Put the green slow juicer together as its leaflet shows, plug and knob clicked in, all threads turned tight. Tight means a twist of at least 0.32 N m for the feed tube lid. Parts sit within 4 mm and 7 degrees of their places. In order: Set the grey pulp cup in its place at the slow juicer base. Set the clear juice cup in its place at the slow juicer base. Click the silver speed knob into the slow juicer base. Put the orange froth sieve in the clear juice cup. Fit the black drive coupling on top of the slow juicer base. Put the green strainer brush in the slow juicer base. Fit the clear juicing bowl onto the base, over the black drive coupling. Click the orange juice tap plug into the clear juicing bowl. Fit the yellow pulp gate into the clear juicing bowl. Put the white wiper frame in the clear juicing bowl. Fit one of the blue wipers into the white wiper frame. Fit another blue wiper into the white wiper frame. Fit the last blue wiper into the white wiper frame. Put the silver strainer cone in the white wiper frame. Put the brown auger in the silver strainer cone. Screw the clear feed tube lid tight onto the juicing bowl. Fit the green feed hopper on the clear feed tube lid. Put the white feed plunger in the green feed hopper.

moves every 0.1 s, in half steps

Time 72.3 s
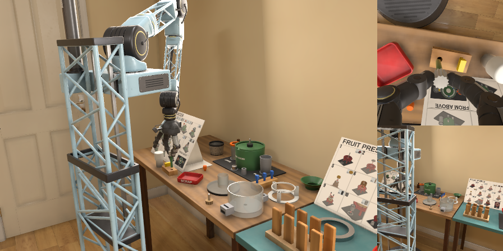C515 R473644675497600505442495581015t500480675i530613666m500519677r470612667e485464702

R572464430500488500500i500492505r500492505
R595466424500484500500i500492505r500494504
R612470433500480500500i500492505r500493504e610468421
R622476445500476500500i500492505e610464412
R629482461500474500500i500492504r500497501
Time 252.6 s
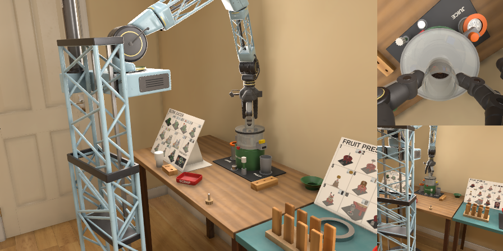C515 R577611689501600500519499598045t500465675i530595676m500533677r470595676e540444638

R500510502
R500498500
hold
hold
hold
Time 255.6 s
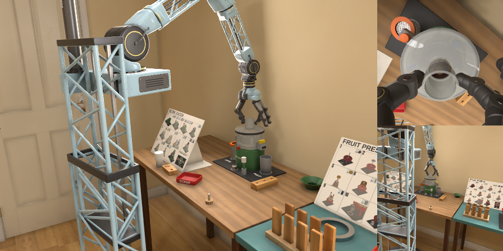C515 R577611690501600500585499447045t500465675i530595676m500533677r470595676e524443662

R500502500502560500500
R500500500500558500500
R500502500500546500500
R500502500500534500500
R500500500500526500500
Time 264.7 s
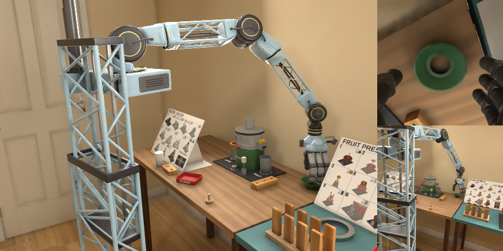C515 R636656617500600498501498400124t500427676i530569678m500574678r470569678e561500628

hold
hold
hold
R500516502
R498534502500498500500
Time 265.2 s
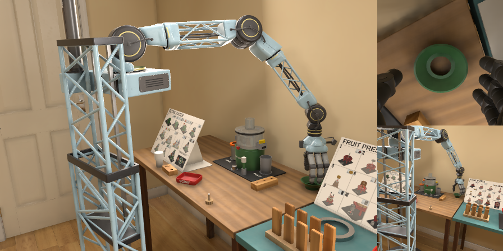C515 R636658617500600498501498400124t500427676i530569678m500574678r470569678e561500628

R498550500
R498552500
R498544500
R498534500
R502516500
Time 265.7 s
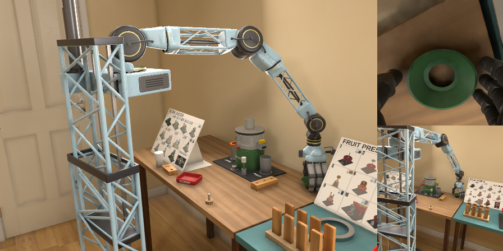C515 R636669617500600498502498400124t500427676i530569678m500574678r470569678e561511627

hold
hold
hold
hold
Rt500516502i500487501m500487502r500487501
Rt500519503
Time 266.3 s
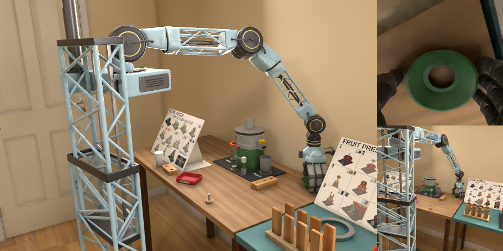C515 R636669617500600498502498400113t500433677i530564679m500569679r470564679e561512627

Rt500518502i500487501m500487502r500487501
Rt500512500i500487500m500487501r500487500
Rt500508499i500487500m500488500r500487500
Rt500506499i500487499m500490500r500487499
Rt500507499i500487499m500488500r500487499
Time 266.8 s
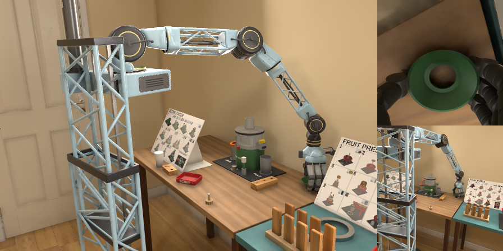C515 R636669617500600498502498400087t500446677i530546679m500556680r470546679e561512627

Rt500510498i500487498m500487500r500487499
Rt500514498i500487498r500487498
Rt500518498i500487498r500487498
Ri500488498r500487498
Rt500518499i500488498
hold
R498488500
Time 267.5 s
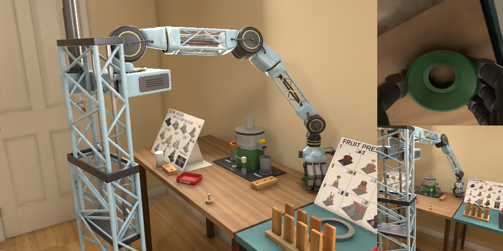C515 R636669617500600498502498400083t500445676i530540678m500552680r470540678e561512627

R498468502
R487442518
R468422541500498500500
R450408564500494500500
R440402574500494502500
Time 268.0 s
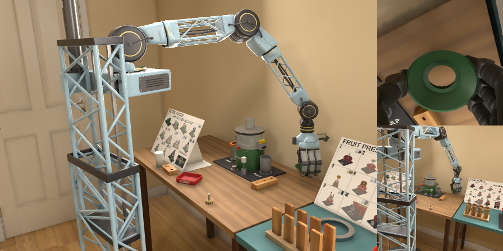C515 R629652626501600498504498400083t500445676i530540678m500552680r470540678e559494633

R437402580500492502500
R436402582500492502500
R434402581500490502500
R432402581500490502500
R435402580498488502500
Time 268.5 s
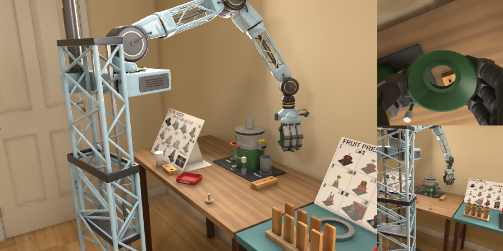C515 R613628646502600499512498401083t500445676i530540678m500552680r470540678e547467647

R437402580500488502500
R436402582500488502500
R434402582500490502500
R432406583500490502500
R429414589500488502500
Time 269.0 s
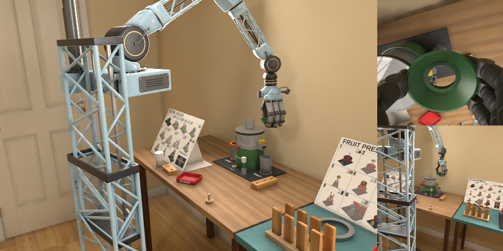C515 R596604666502600499521498402083t500445676i530540678m500552680r470540678e528444658

R426432594500488502500
R421456599500488502500
R422480595498490502500
R432498583
R453514558500496502500
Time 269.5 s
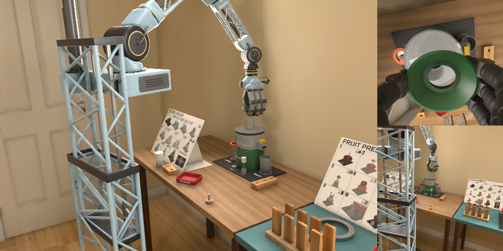C515 R578597688502600498529497404083t500445676i530540678m500552680r470540678e511435670

R477526528
R495526507
hold
R500504500
hold
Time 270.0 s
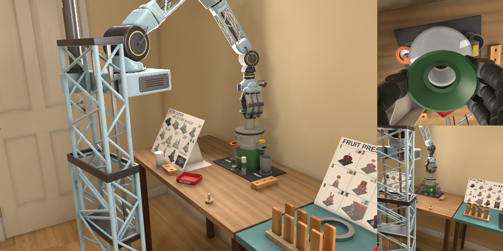C515 R576601690501600498530498404083t500445676i530540678m500552680r470540678e511438672

hold
hold
R500504498502500502500
R498508498503500505500
R500510498
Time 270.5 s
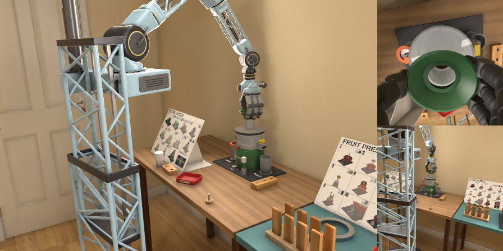C515 R576602690499600499530500405083t500445676i530540678m500552680r470540678e512439671

R500510498
R500510500
R498510500
R500510500
R500510500
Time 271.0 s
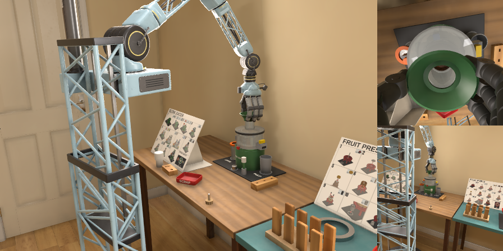C515 R576604690499600500529500404083t500445676i530539678m500552680r470540678e514440671

R500510500
R500510500
R500500500
hold
R500500500
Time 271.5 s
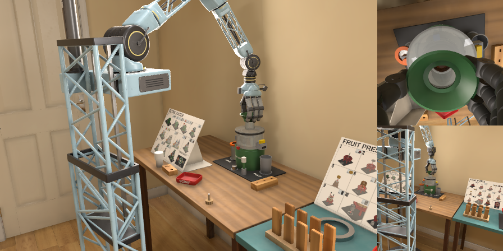C515 R576605690499600500529500404083t500445676i530539678m500551680r470540678e514441671

hold
hold
hold
hold
hold
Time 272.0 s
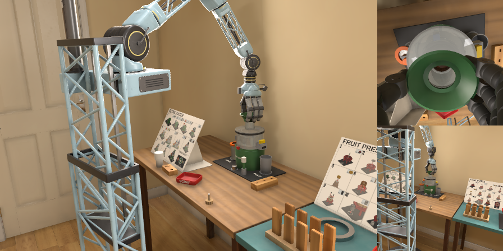C515 R576605690499600500530500404083t500445676i530539678m500551680r470540678e514441671

Rt500506500i500504500m500505500r500504500
Rt500485499i500513501m500513499r500513501
Rt500480497m500513499
Ri500513500m500513499r500513500
Rt500487498i500513500m500510499r500513500
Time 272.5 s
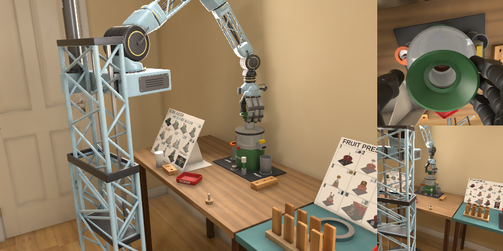C515 R576605690499600500530500404114t500429674i530553678m500566679r470554679e514441671

Rt500495501i500513499m500508500r500513499
Ri500510500m500505500
Ri500505500m500503500
Rm500501499
Rt500501500
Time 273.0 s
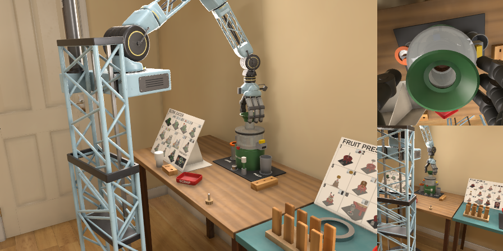C515 R576605690499600500530500404123t500426676i530564678m500572679r470565678e514441671

Rt500502500
hold
hold
hold
hold
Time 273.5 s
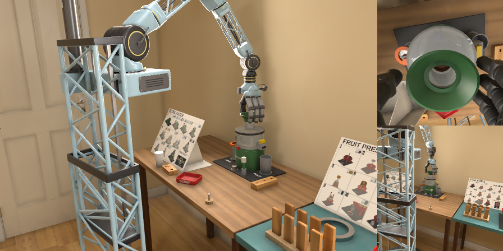C515 R576605690499600500530500404122t500427676i530564678m500572678r470565678e514441671

R498492500
R498484500
R500472500
R500466500
R500464500
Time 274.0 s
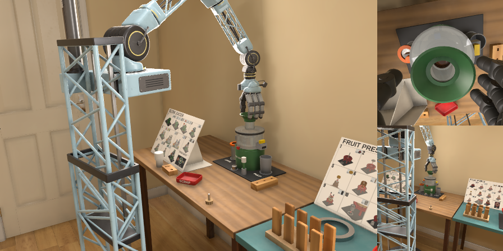C515 R576600690499600500530500405122t500427676i530564678m500572678r470565678e512438670

R500468498
R500480498
hold
R500500500
hold
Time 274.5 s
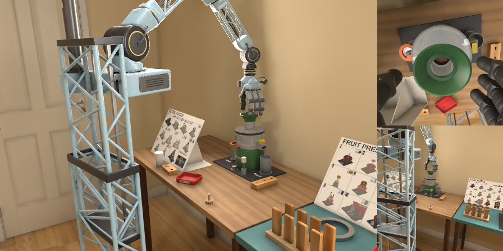C515 R576596690499600500530500404122t500427676i530564678m500572678r470565678e510435670

hold
R479492502t500505500i500556482m500496500r500555483
R456484506500498500500t500509500i500560479m500493500r500560479
R421478510498494500500t500512500m500490500
R392480513498490500500t500511500m500489500
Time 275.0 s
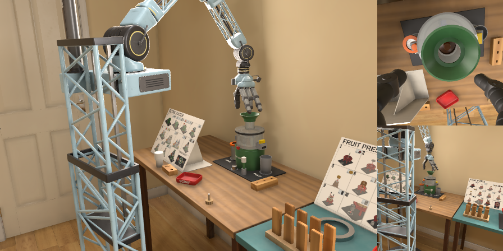C515 R566593691499600499532499405105t500436675i530622659m500565678r470622659e505431670

R371492515498486500500t500508500m500488500
R365502518500484500500t500504500m500488500
R363510518500482500500t500504500i500501499m500488500
R363514518498482500500t500505500m500495500
R361518515498482500500t500507500m500495500
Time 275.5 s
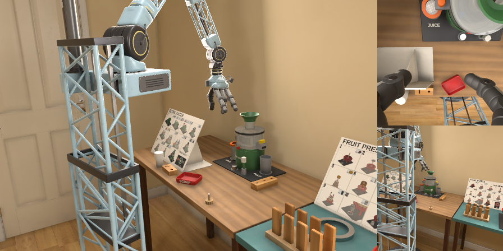C515 R532595696500600499545499411084t500443676i530625657m500550678r470624657e489422673

R361520517498482500500t500503500m500499500
R365532516500480500500t500503500i500499501m500489499r500499501
R371544515498480500500t500501500i500499500m500499500r500500499
R377562514498482502500t500504500i500499500
R383572515500484500500t500504500i500501499
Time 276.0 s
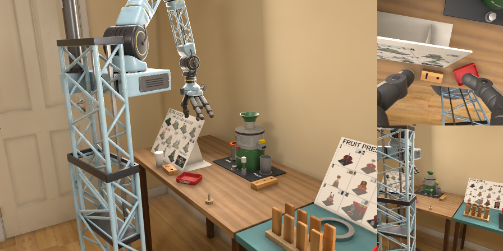C515 R499605700501600497559497419076t500447676i530623658m500547678r470621660e475424681

R388582512500484500500m500502500r500505496
R390582512500484500500r500505496
R388584512500486500500
R388584512500488500500
R390582512502490500500
